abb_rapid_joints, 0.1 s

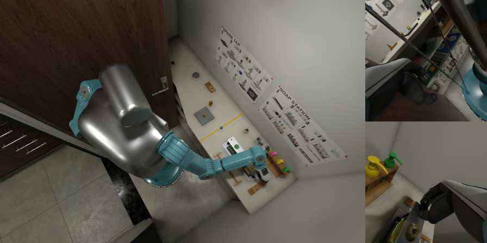R joints 8 25 38 87 -22 -96 70, 264 -663 987, -1 -3 -100, -41 -91 4, 16, tips 13 30 124, 23 60 125, 6 62 125. L joints -42 14 -9 105 41 -29 -53, 144 173 795, 3 -3 -100, -76 65 -4, 45, tips 15 -17 124, 24 -76 125, 7 -77 125. Torso joints 482. Base. Camera -69 -372 2169, 26 22 -94, 60 -80 -2
T_ROB_R: MoveAbsJ [7.8,25.2,37.5,87.5,-21.8,-96.1,69.7], vmax, fine, tool0;
T_ROB_R: g_MoveTo 15.9;
T_ROB_R: Set_thumb [13.4,30.0,123.5];
T_ROB_R: Set_index [23.2,60.2,124.8];
T_ROB_R: Set_middle [6.1,61.6,125.3];
T_ROB_L: MoveAbsJ [-41.7,14.5,-9.2,105.1,40.5,-28.9,-53.4], vmax, fine, tool0;
T_ROB_L: g_MoveTo 44.6;
T_ROB_L: Set_thumb [15.2,-17.0,124.1];
T_ROB_L: Set_index [23.5,-76.4,125.4];
T_ROB_L: Set_middle [6.6,-76.8,125.1];
Set_torso [481.6];
Set_base [0.0,0.0,0.0];

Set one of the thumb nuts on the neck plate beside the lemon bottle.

T_ROB_R: MoveAbsJ [8.2,25.2,37.4,87.1,-21.9,-96.3,70.1], vmax, fine, tool0;
T_ROB_R: g_MoveTo 0.8;
T_ROB_R: Set_thumb [15.4,41.0,120.5];
T_ROB_R: Set_index [22.3,54.2,122.8];
T_ROB_R: Set_middle [5.8,54.5,122.2];
T_ROB_L: g_MoveTo 45.3;
T_ROB_L: Set_thumb [15.3,-16.9,124.1];
T_ROB_L: Set_index [23.5,-77.1,124.7];
Set_base [-0.1,-0.1,0.0];
